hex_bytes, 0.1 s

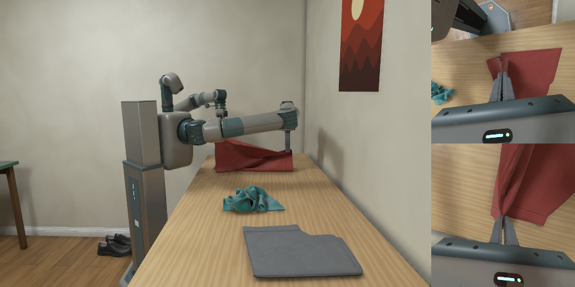R 415 359 1603, -2 99 -16, 9 16 98, 7. L 22 273 1698, -2 99 -16, 9 16 98, 2. Base. Camera 1276, -1 18 98, 100 4 0

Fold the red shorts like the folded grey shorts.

80085081583C7FA7F7F0B7FD8938368517F77F9FFF800800800
